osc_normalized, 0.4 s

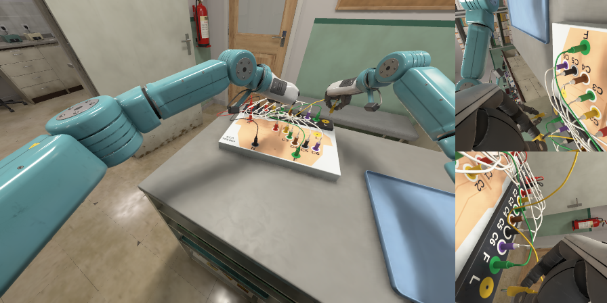R 747 -407 120, 38 -38 -84, 73 68 2, 1, tips 17 36 124, 18 57 126, 6 45 62. L 664 -174 177, 76 -33 -56, 40 92 0, 0, tips 16 -37 124, 16 -58 125, 6 -45 63. Base. Head 0 43. Camera 202 0 390, 73 0 -68, 0 -100 0

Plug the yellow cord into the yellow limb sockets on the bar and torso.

[0.012, 0.010, -0.113, 0.000, 0.000, 0.000, 1.00, 0.000, 0.000, 0.000, 0.000, 0.000, 0.000, 0.000, 0.000, 0.000, -0.002, -0.001, -0.005, 0.000, 0.000, 0.000, 1.00, 0.000, 0.000, 0.000, 0.000, 0.000, 0.000, 0.000, 0.000, 0.000, 0.000, 0.000, 0.000, 0.000, 0.000]
